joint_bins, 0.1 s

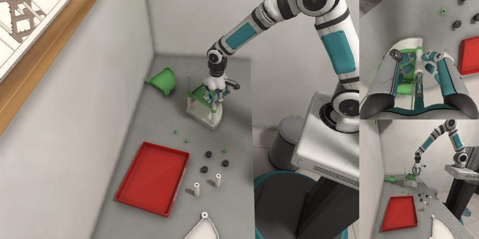R joints 4 29 113 0 38 -33, 548 -30 219, 0 0 -100, 87 50 0, 30, tips 0 -24 146, 22 -7 147, 14 18 147, -14 19 146, -22 -7 146. Torso joints 706. Base. Camera 233 787 1110, 34 -54 -77, -88 -48 -5

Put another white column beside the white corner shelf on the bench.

128 128 128 128 128 128 21 128 131 128 126 128 128 127 126 128 129 126 128 130 129 128 128 128 128 128
